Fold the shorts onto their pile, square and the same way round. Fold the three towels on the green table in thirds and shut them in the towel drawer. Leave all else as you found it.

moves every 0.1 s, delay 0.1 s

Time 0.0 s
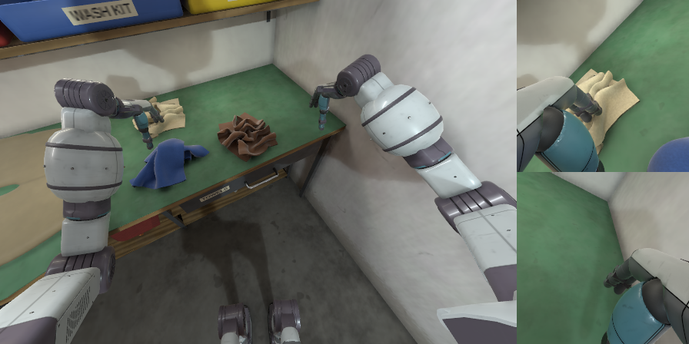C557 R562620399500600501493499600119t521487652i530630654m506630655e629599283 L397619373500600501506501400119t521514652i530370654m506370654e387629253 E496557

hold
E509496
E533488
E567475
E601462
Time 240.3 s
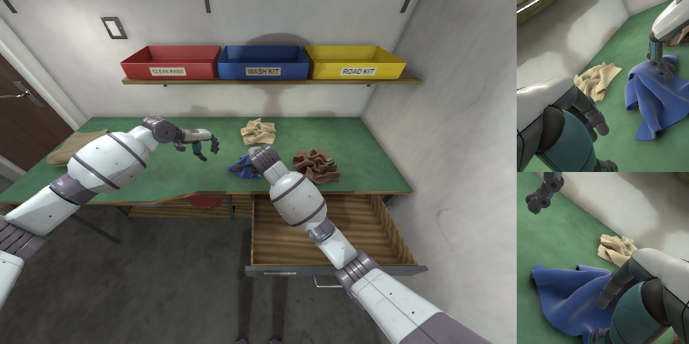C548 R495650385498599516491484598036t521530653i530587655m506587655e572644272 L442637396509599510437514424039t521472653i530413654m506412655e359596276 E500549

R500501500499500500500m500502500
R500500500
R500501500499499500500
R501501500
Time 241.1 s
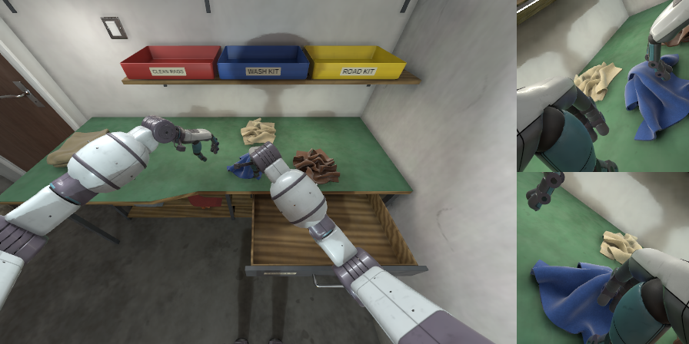C548 R495651386498599512490488599045t522525653i529591655m506591654e572643273 L442637396509599510437514424039t521472653i530413654m506412655e359596276 E500549

hold
R501501500499500500500
R501501500498500500500
R501501500
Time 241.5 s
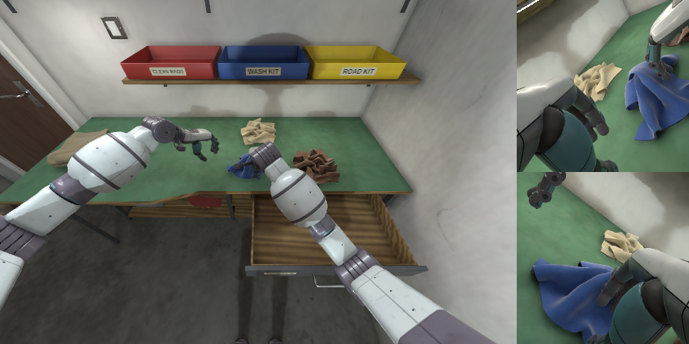C548 R496651386499599511489489599045t522525653i529591655m506591654e572643274 L442637396509599510437514424039t521472653i530413654m506412655e359596276 E500549

R500501500499499500500
R500502500499499500500
R501501501
R501500501499500500500
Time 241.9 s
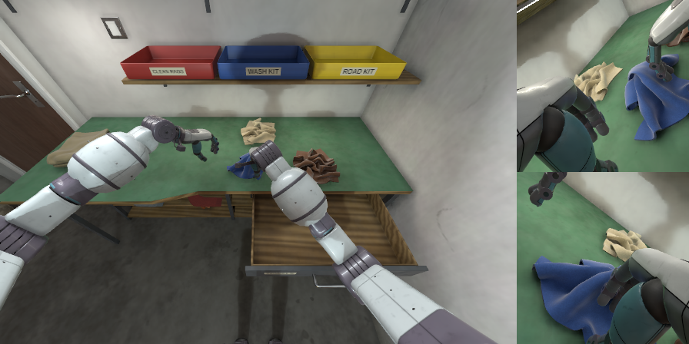C548 R496652385499600509488491599045t522525653i529591655m506591654e572643274 L442637396509599510437514424039t521472653i530413654m506412655e359596276 E500549

R501500500
R500501500498499500500
hold
R501500501499500499500
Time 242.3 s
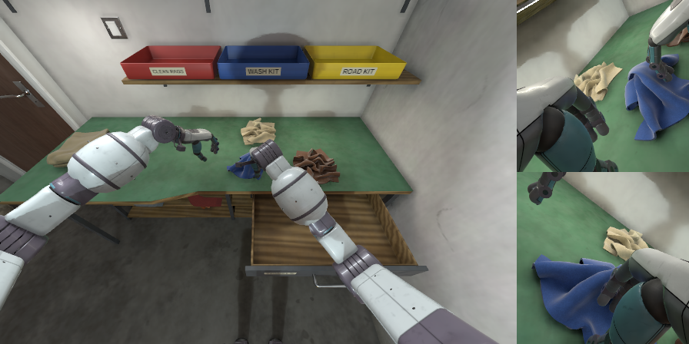C548 R496652385499600507487493599045t522525653i529591655m506591654e572642275 L442637396509599510437514424039t521472653i530413654m506412655e359596276 E500549

R501501500499500499500
hold
R501501500499499500500
hold
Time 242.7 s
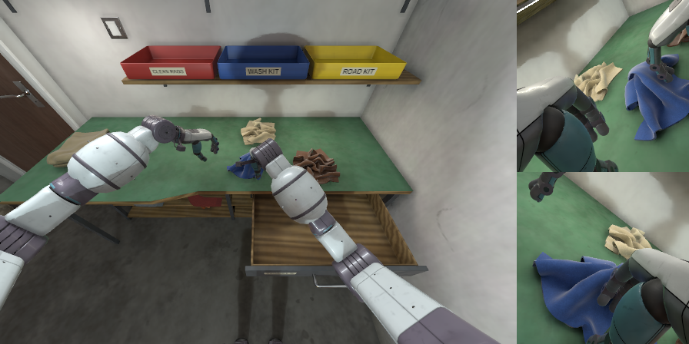C548 R497653385500600506487494599045t522525653i529591655m506591654e572642276 L442637396509599510437514424039t521472653i530413654m506412655e359596276 E500549

R501501501498500500500
hold
hold
R500501500
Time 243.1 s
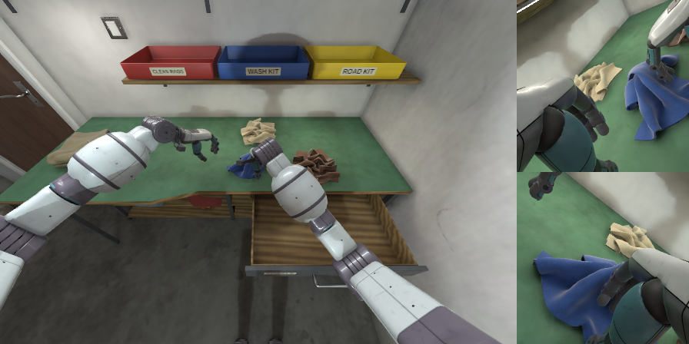C548 R497653386500600504486496599045t522525653i529591655m506591654e572642276 L442637396509599510437514424039t521472653i530413654m506412655e359596276 E500549

R501501500499499500500
hold
R500500501500500500500
R500500500
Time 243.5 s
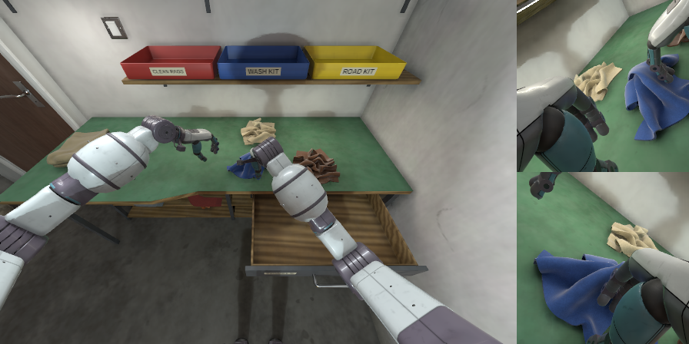C548 R497653386500600503486497599045t522525653i529591655m506591654e572641277 L442637396509599510437514424039t521472653i530413654m506412655e359596276 E500549

hold
hold
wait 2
R499504500
R499508500
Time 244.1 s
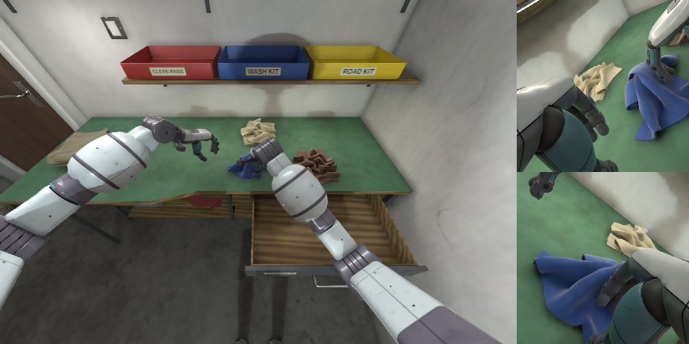C548 R497653386500600503486497599045t522525653i529591655m506591654e572641276 L442637396509599510437514424039t521472653i530413654m506412655e359596276 E500549

R500511500
R500510500e503500498
R500510500
R500509500
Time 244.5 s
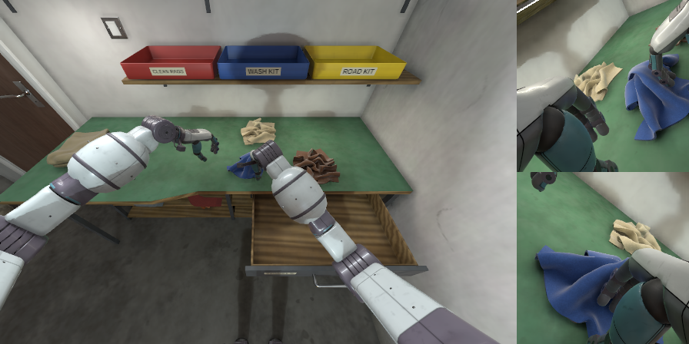C548 R497657386500600503486497599045t522525653i529591655m506591654e572642275 L442637396509599510437514424039t521472653i530413654m506412655e359596276 E500549

R500507500
hold
hold
hold
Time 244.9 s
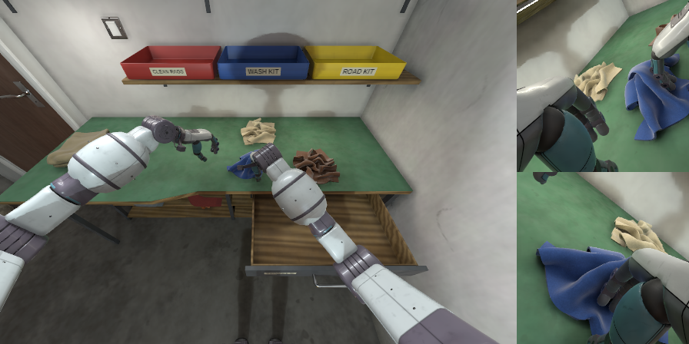C548 R497660386500600503486497599045t522525653i529591655m506591654e572642275 L442637396509599510437514424039t521472653i530413654m506412655e359596276 E500549

hold
R500501499
R500502500
R500503500
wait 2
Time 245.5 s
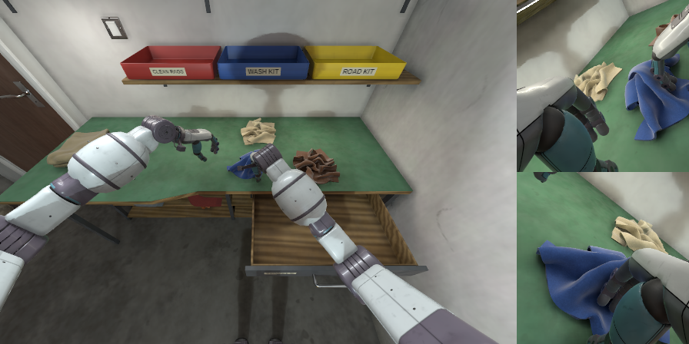C548 R497661386500600503486497599045t522525653i529591655m506591654e573643274 L442637396509599510437514424039t521472653i530413654m506412655e359596276 E500549

R500502500
R500503500
Rm500499500
R500502500
R500503500
R500503500499500500500i501500500
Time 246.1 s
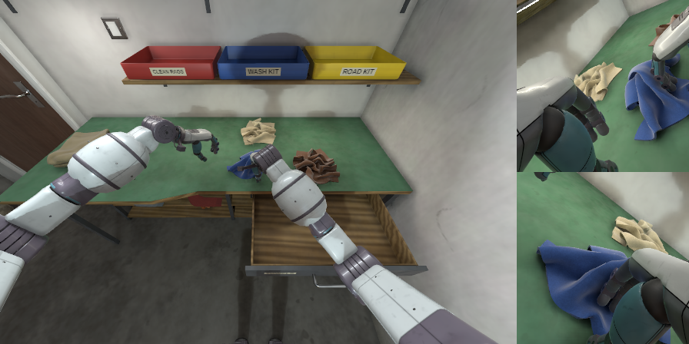C548 R497661386500600503486497599045t521525653i529591655m506591654e573643274 L442637396509599510437514424039t521472653i530413654m506412655e359596276 E500549

hold
Rm501500501
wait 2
R499503500t500503500i500496500m500497500
R499503501t500507500i500494500m499495500
R499503502t500510500
R499503502t500504500i500494500m500495500
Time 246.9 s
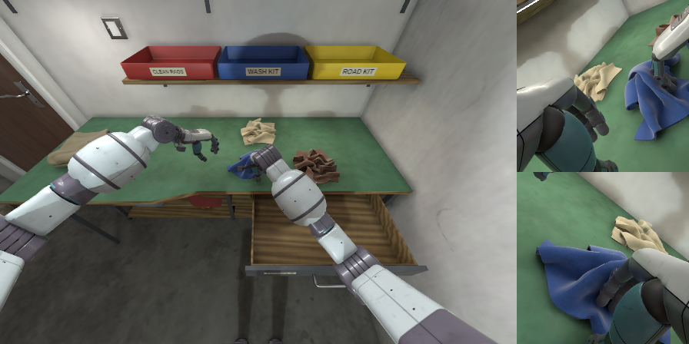C548 R497661386500600503486497599040t522528653i530588655m506589655e572643274 L442637396509599510437514424039t521472653i530413654m506412655e359596276 E500549

R499503502t500504500i500494500m500495500
R499503502500500500500m500495500
R500503502m500495500
R500503502t500505499i500494499m500498500
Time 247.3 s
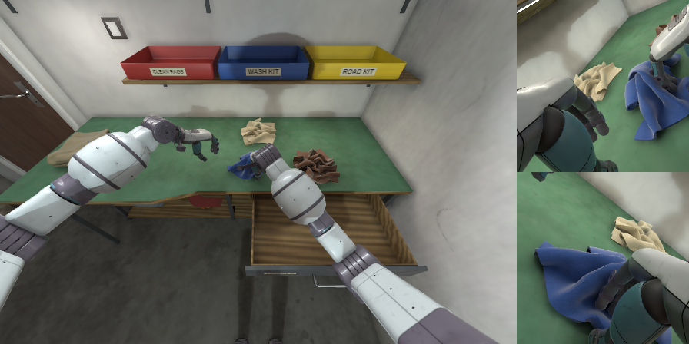C548 R497661388500600504486496599029t522534653i530582655m506584655e572642275 L442637396509599510437514424039t521472653i530413654m506412655e359596276 E500549

Rt501517495i499487496m500494498
Rt502523493i499484495m500493497
R500503500t501514496i500490497m500495498
Rt500502500i500497500m500498500
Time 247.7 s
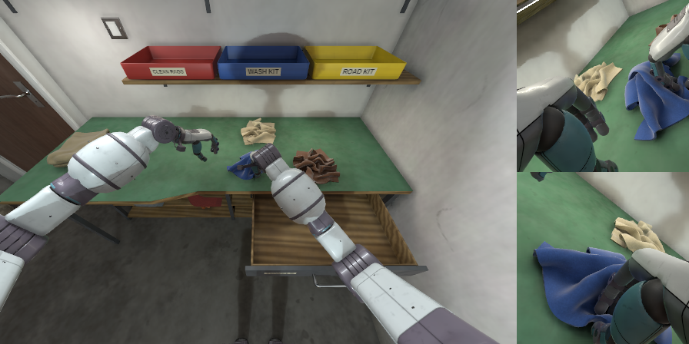C548 R497661388500600504486496599008t523547650i529572652m506580653e572642275 L442637396509599510437514424039t521472653i530413654m506412655e359596276 E500549

R500502499t499497501i500499500m500500501
Rt499496501i500500501
R500503500t499496502i500501501
Rt500496502i500501501m500500501
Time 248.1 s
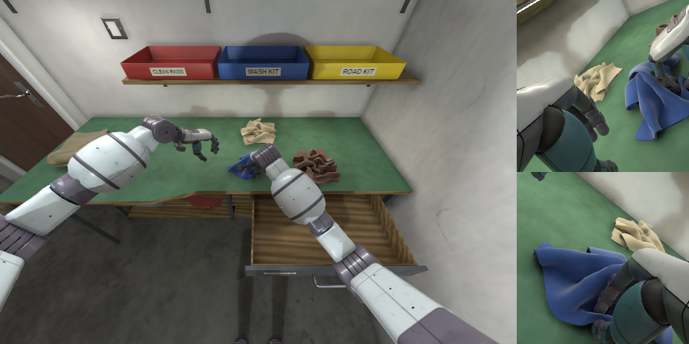C548 R497661388500600504486496599010t522544651i530572653m505579653e572642275 L442637396509599511437514424039t521472653i530413654m506412655e359596276 E500549

Rt500496502i500502501
Rt500498501m500500501
hold
Rt501507498i500496499m500497500
R500503501t502518494i500488496m501493498
R500503502500500500500t503529488i500481492m501489496
R500503502t503526489m501489496
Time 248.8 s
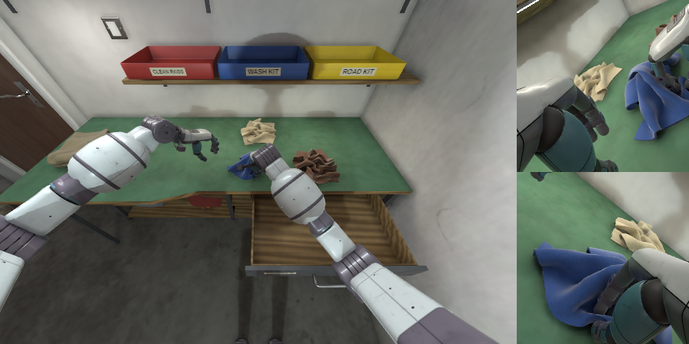C548 R497661388500600504486496599006t522547651i530570654m506577654e572642276 L442637396509599510437514424039t521472653i530413654m506412655e359596276 E500549

R499502502i499482492
R499502502500500500500
R499502503t502525489
R500502503501500500500m500493497
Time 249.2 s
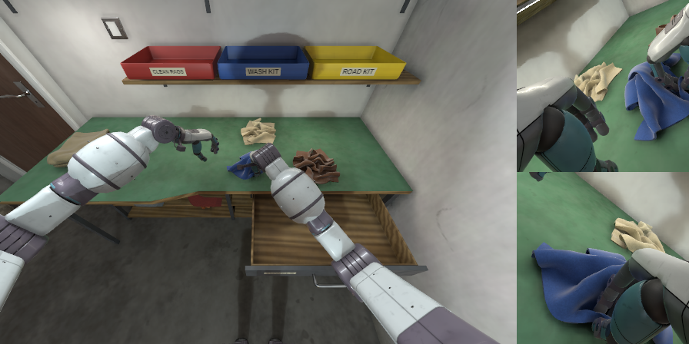C548 R496661389500600504486496599002t523548651i529569653m506572652e571642276 L442637396509599511437514424039t521472653i530413654m506412655e359596277 E500549

Ri500481492
R501503502t503525489
hold
Rt503526489
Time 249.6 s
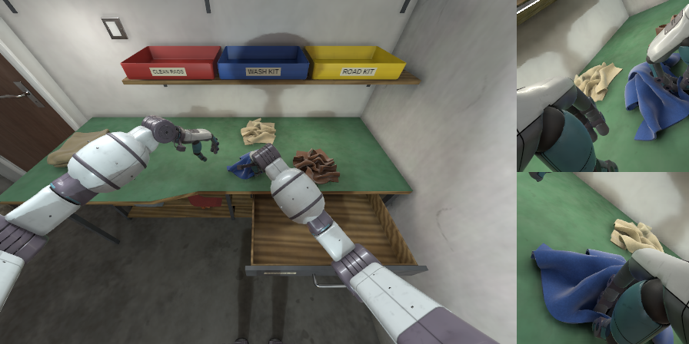C548 R496661390500600505486495599002t523548651i530569653m506572652e571642276 L442637397509599511437514424039t521472653i530413654m506412655e359596277 E500549

hold
Ri499481492m501493497
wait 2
Rm500492497
R501501502
R501498501
R501494501501500500500i500480492
R502489500t503527489
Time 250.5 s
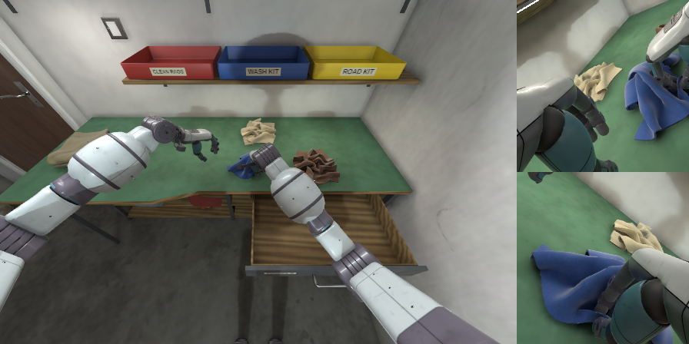C548 R496661390500600505486495599002t522548651i529569653m506572653e571642276 L442637396509599510437514424039t521472653i530413654m506412655e359596276 E500549

R502485499501500501500
R502486498502500501500m501492497
R503489497t503528488i500479491m501491497
R504492496501500500500
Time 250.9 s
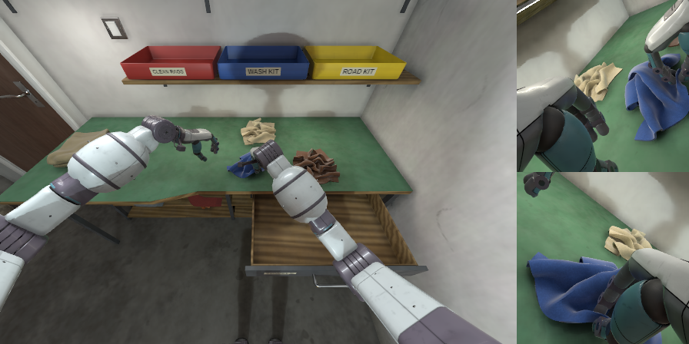C548 R497655389499600508486492599002t522549651i529569654m506572653e572642276 L442637396509599511437514424039t521472653i530413654m506412655e359596276 E500549

R506493496502500500500
R508495494i500478491
R510495493501500500500m500491496
R512495492501500500500
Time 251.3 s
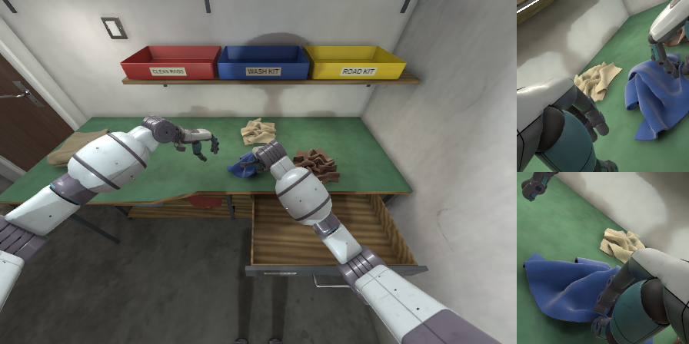C548 R500652387499599510486490598001t524548652i532569654m506572654e575642274 L442637396509599510437514424039t521472653i530413654m506412655e359596276 E500549

R513497492502500500500t501529488m500490496
R513498492t501529487
R512499493501500500500
R509499494t501529487i494479491
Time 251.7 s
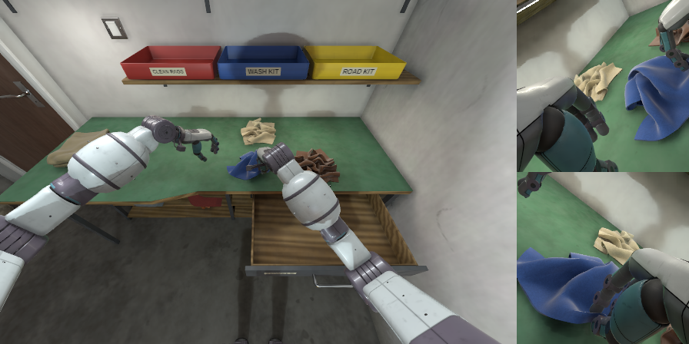C548 R505651384499599513486487598000t525549652i535568654m506568653e580643270 L442637396509599510437514424039t521472653i530413654m506412655e359596276 E500549

R507501496
R504500498m501493497
hold
hold
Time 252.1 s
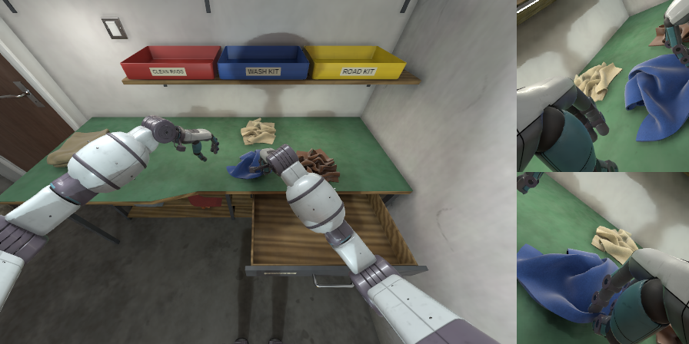C548 R508651382498599513486487598000t524551651i537567655m506567652e582643268 L442637396509599510437514424039t521472653i530413654m506412655e359596276 E500549

L501500500t500499500m500501500
L504501500500502500500t500503500i500497501m500497500
L509502501499505501500t500504500i500496501m500496500
L514505501499508501500
L518506501499510501500i500498500
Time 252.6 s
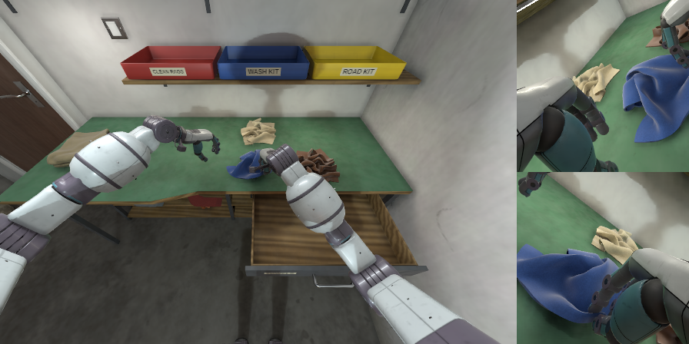C548 R508651382499599513486487598000t524551651i537567655m506567652e582643268 L444638397509599510434513426043t521474653i530411655m506410655e360597278 E500549

R500500500500500501500 L518509501499511502500
L518509501499511502500
L517511501498510501500
L516511501498510501500
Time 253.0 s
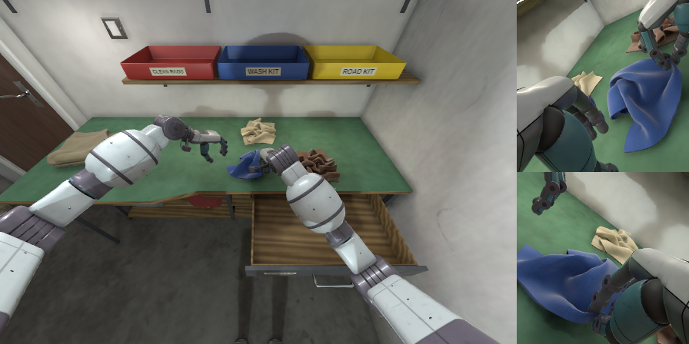C548 R508651382498599513486487598000t524551651i537567655m506567652e582644268 L451641397508599507423511437047t521475653i530409655m506408655e365598283 E500549

L516512501499511502500
L516513500499511502500
L515513500499510502500
L514514500499510502500
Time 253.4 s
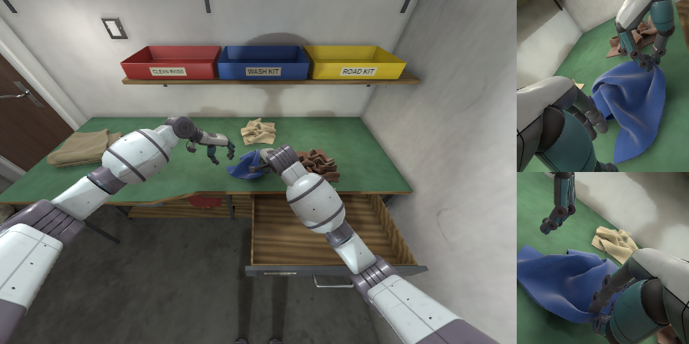C548 R508651382498599513486487598000t524551651i537567655m506567652e582644268 L458646397506600504414508450047t521475653i530409655m506408655e372600288 E500549

L513514501499509502500
L511514500499508502500
L507511500499506501500
L505508500499505501500
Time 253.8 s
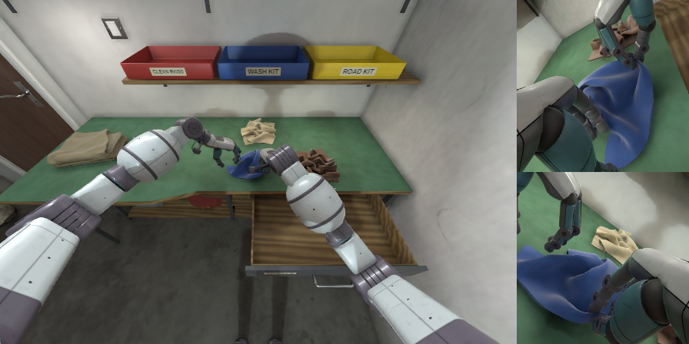C548 R508651382498599513486487598000t524551651i537567655m506567652e582644268 L463652397504600502408504462047t521475653i530409655m506408655e378602293 E500549

R500500500 L502504500
hold
hold
L500501500500501500500
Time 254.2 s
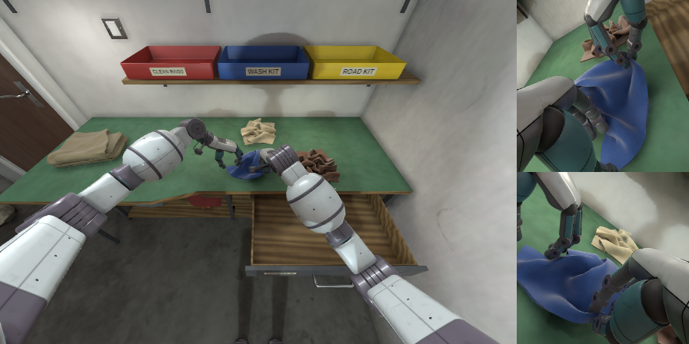C548 R508651382498599513486487598000t524551651i537567655m506567652e582644268 L464654397503600501406503466047t521475653i530409655m506408655e380602294 E500549

L500503500500502500500
L500505501500503500500
L499507501500504500500
L499507500500504500500
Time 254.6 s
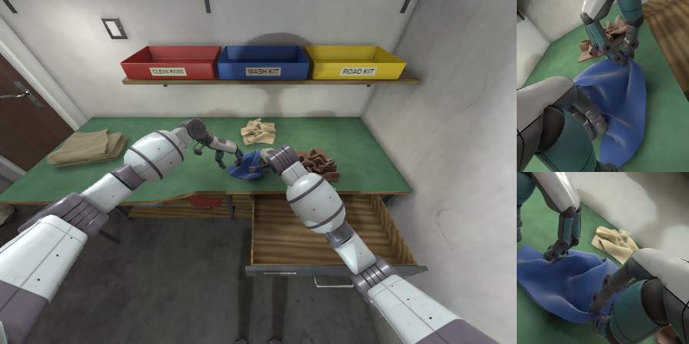C548 R508651382498599513486487598000t524551651i537567655m506567652e582644268 L464656397503600501405503469047t521475653i530409655m506408655e381603295 E500549

L499507500500504500500
L500506500500504500500
L500505500500504500500
L499504500
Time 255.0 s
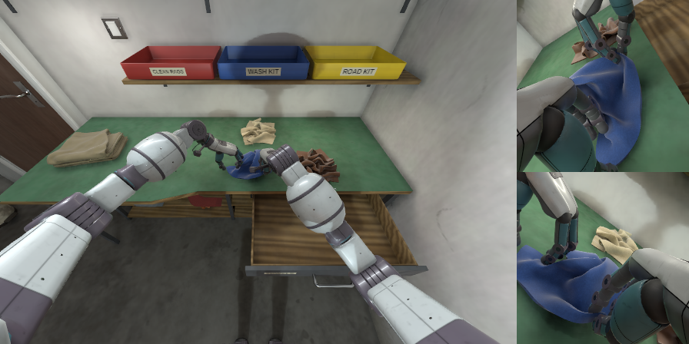C548 R508651382498599513486487598000t524551651i537567655m506567652e582644268 L464659397503600501403503475047t521475653i530409655m506408655e383603295 E500549

L499503500500501500500
L500502500500501500500
Li500500499
hold
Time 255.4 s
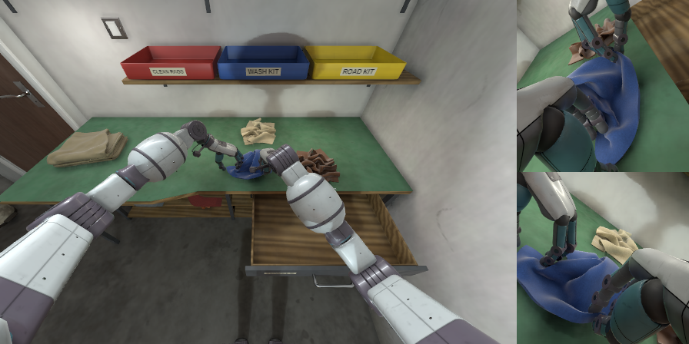C548 R508651382498599513486487598000t524551651i537567655m506567652e582644268 L464660397504600501403504477047t521475653i530408655m506408655e383604296 E500549

hold
Li501501500
L500501500
L500502500
L500503500
hold
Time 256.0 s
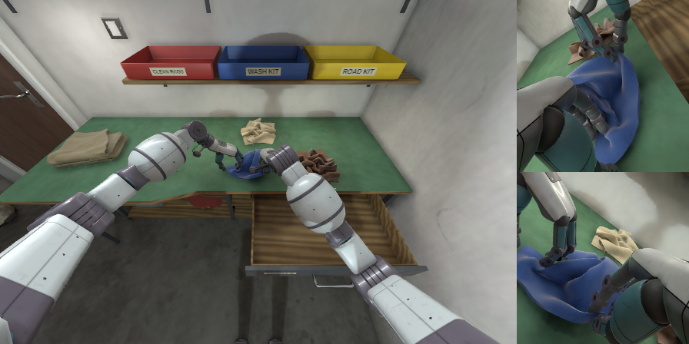C548 R508651382498599513486487598000t524551651i537567655m506567652e582644268 L464660397503600501403504477047t521476653i530409654m506408655e383604296 E500549

L500502500
L500503500i499500501
hold
L500503499
L499504500
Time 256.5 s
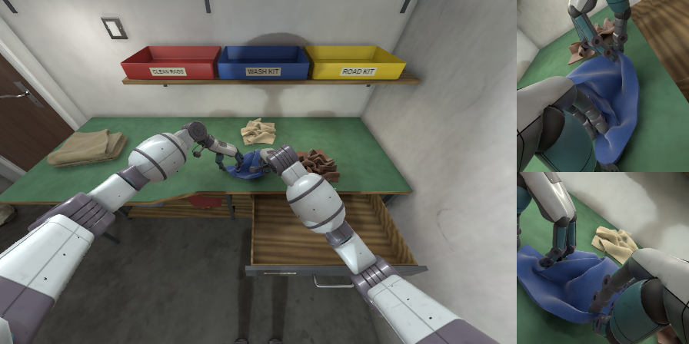C548 R508651382498599513486487598000t524551651i537567655m506567652e582644268 L464660397504600501403504477046t521476653i530409655m506408655e384604296 E500549

hold
L500504500
Li500499500
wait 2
Lt500496500i500504500m500504500
L501504500t500492500i500505500m500508500
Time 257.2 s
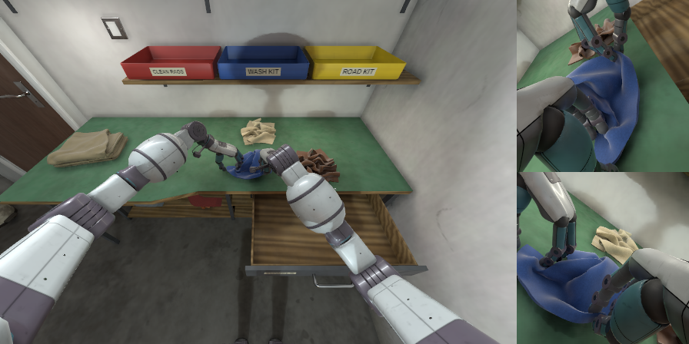C548 R508651382498599513486487598000t524551651i537567655m506567652e582644268 L464660397504600501403504477046t521476653i530409655m506408655e384604296 E500549

L502504501t500489500i500505500m500510500
L502504501t500495500i500506500m500506500
L502504501500500500500t500495500i500506500m500504500
Li500506500
